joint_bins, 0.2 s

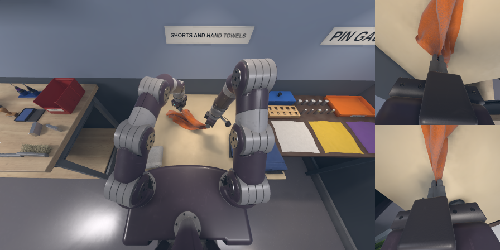R joints -4 43 -8 125 26 17 -83, 432 -133 929, 7 13 -99, 88 -47 0, 3. L joints -16 51 14 69 -3 40 -114, 572 50 923, 12 0 -99, -74 67 -9, 3. Torso joints 746. Base. Head 0 58. Camera 13 -1 1608, 53 0 -85, 0 -100 0

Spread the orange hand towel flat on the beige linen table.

126 125 126 129 112 130 142 1 128 121 130 134 127 127 134 10 128 128 128 128 128 128
